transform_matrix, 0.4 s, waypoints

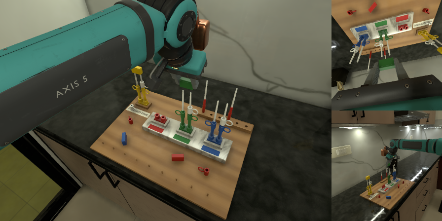R 700 -328 261, 41 -12 -91, 27 96 0, 39. Camera 286 -381 587, 66 19 -72, 22 -97 -6
matrix: -0.872 0.270 0.408 0.700 0.244 0.963 -0.116 -0.328 -0.424 -0.002 -0.906 0.261; gripper: 0.039

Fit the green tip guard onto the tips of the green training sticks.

matrix: -0.882 0.232 0.411 0.701 0.210 0.973 -0.099 -0.328 -0.423 -0.001 -0.906 0.244; gripper: 0.029
